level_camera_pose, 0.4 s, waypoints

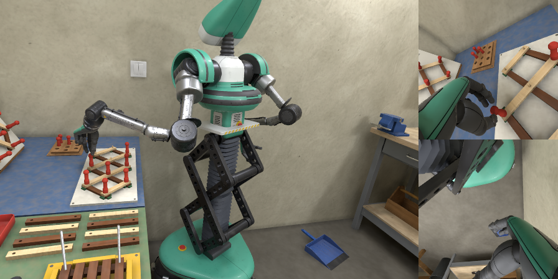R 323 575 1396, 79 28 -54, -18 95 24, 96, tips 15 -12 123, 21 106 124, 4 106 125, -13 107 122, -28 104 102. L -450 456 1014, -1 100 -3, 71 -1 -70, 20, tips 15 -29 124, 24 -64 125, 6 -65 125, -10 -41 61, -22 -40 55. Base. Camera 557, 3 34 94, 100 -9 0
R581644599579528446482595524096t500500500i500500500m500500500r500500500l500500500 L387614504499600497571499430020t500500500i500500500m500500500r500500500l500500500 B500500500

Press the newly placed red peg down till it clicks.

L387613504499600497571499430018t500497500i500503500m500503500r500500505l501501505
